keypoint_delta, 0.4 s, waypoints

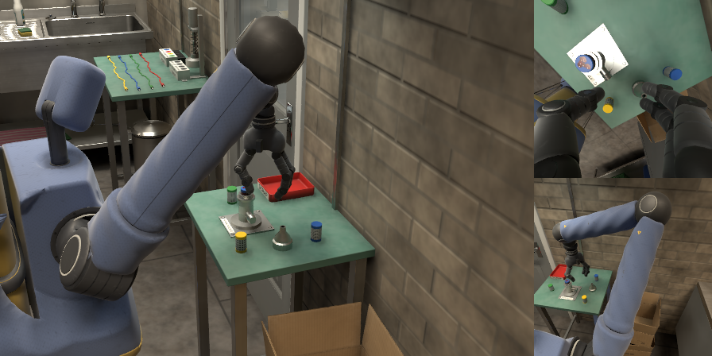R 1 763 1519, 2 100 -2, 96 -3 -28, 60, tips 0 -42 177, 15 40 178, -15 41 178. Camera 1789, 0 43 90, 100 -1 0

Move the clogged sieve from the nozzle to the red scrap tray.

R449495555508500502497500498t500500500i500500500m500500500
